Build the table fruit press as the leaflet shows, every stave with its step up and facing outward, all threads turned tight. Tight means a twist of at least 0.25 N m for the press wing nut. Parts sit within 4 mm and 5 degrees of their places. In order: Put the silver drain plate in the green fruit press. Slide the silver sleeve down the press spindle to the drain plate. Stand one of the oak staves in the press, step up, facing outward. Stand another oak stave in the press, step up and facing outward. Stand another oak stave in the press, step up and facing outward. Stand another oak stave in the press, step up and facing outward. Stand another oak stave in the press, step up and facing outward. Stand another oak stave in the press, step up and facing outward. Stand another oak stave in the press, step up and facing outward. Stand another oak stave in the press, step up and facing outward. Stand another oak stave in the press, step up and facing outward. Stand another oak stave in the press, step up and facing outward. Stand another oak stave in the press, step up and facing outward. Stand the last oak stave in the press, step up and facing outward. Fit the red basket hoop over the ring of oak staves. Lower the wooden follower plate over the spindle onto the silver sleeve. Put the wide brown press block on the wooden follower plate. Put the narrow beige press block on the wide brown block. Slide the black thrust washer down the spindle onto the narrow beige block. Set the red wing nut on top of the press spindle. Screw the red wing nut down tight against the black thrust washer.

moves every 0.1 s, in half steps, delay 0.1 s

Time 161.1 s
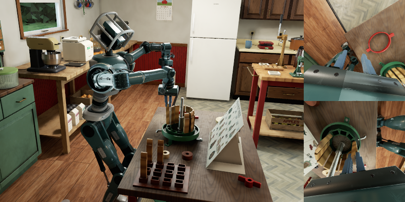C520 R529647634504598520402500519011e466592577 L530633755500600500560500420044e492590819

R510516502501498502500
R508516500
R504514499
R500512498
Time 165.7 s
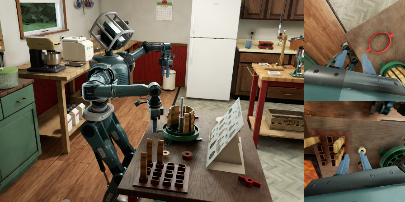C520 R506656567500600501496499600032e432603566 L530633755500600500560500420044e492590819

R479508435498534500500
R487504462500520500500
R494500484
hold
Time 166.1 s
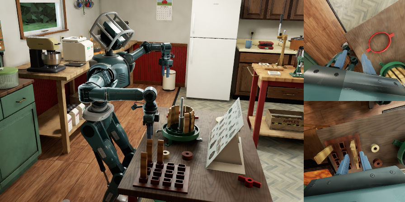C520 R502657555500600501518499598032e427605565 L530633755500600500560500420044e492590819

hold
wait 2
R502506500498500500500
R501512502
R500522502
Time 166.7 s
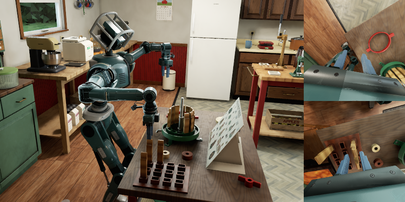C520 R502658555500600500518500598032e427605565 L530633755500600500560500420044e492590819

R500528500498500501500
R500532500
R500530500
R498520500
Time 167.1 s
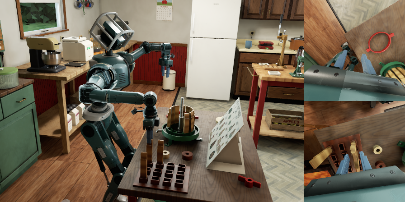C520 R502664555499600499518502598032e427606565 L530633755500600500560500420044e492590819

R500512500500500498468
R500506500
hold
hold
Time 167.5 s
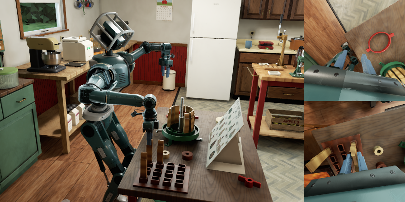C520 R502667555500600499518501598014e427607565 L530633755500600500560500420044e492590819

hold
hold
R500496500
R500484500
R500470500
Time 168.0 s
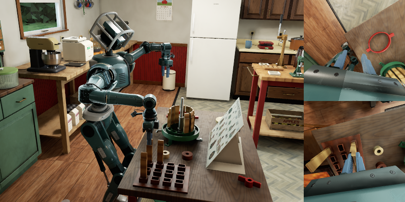C520 R502666555500600499518501598011e427607565 L530633755500600500560500420044e492590819

R501448504500502502500e504486501
R505432512501506502500e510480502
R516434533501514502500
R525448556503526505500
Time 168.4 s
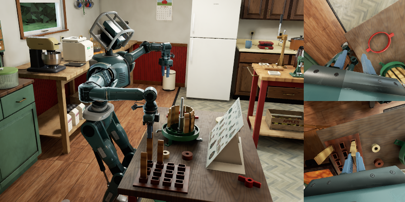C520 R503656556500600499520501598011e428604565 L530633755500600500560500420044e492590819

R537464583502536507500
R544478598504544507500
R548482605506546508500e567466513
R547482607506548508500e568464517
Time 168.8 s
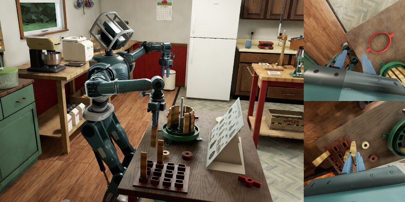C520 R510647573495600501544501590011e437599566 L530633755500600500560500420044e492590819

R547482607507548506500e567466521
R547484607509548506500e566468525
R550486605509548506500
R550492603509548504500
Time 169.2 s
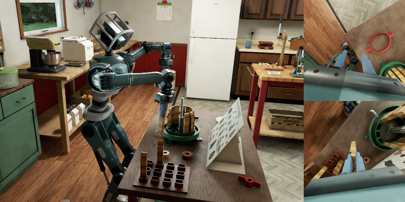C520 R520644596491599508573501569011e452591571 L530633755500600500560500420044e492590819

R547504599508546502500
R542516589508540502500
R532518568506530501500
R520516542504520501500
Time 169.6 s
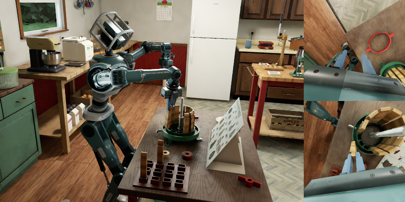C520 R530645618492598516591500541011e466588577 L530633755500600500560500420044e492590819

R510508519502510500500
hold
hold
hold
